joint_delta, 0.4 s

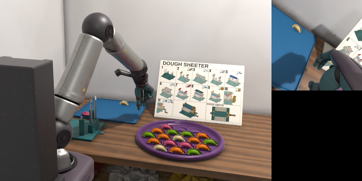R joints 29 31 13 91 7 23 -20, 623 -158 82, 0 1 -100, 100 -10 0, 39, tips 15 20 124, 24 74 125, 6 74 125, -9 41 66, -21 39 59. Torso joints 570. Base. Camera -701 -413 547, 94 20 -28, 22 -98 3

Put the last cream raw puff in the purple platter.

R304584386351439544680499t499500500i500500500m500500500r500500500l500501499 B500500500
